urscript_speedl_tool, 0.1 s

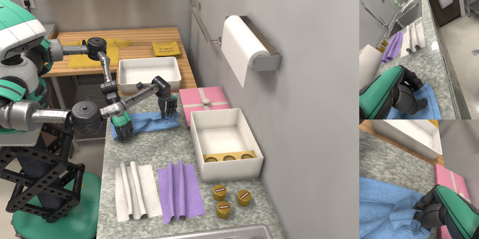R -69 842 1053, -4 99 -16, 24 16 96, 0, tips 16 38 125, 22 52 126, 4 47 125, -12 47 122, -28 49 110. L -265 874 935, -1 100 0, -49 -1 87, 21, tips 15 -26 125, 21 -61 126, 4 -61 125, -13 -60 122, -28 -65 110. Base. Camera 890, 0 64 77, 100 0 0

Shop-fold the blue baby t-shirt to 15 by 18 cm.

speedl(in_tool([0.000, 0.000, 0.000, 0.00, 0.00, 0.00]), a=5) # right
rq_move(255) # right
set_thumb([0.000, 0.000, 0.000]) # right
set_index([0.000, 0.000, 0.000]) # right
set_middle([0.000, 0.000, 0.000]) # right
set_ring([0.000, 0.000, 0.000]) # right
set_little([0.000, 0.000, 0.000]) # right
speedl(in_tool([0.000, 0.000, 0.000, 0.00, 0.00, 0.00]), a=5) # left
rq_move(229) # left
set_thumb([0.000, -0.013, 0.001]) # left
set_index([0.000, 0.015, 0.000]) # left
set_middle([0.000, 0.015, 0.000]) # left
set_ring([0.000, 0.018, 0.000]) # left
set_little([-0.008, 0.021, 0.000]) # left
set_base([0.000, 0.000, 0.00])
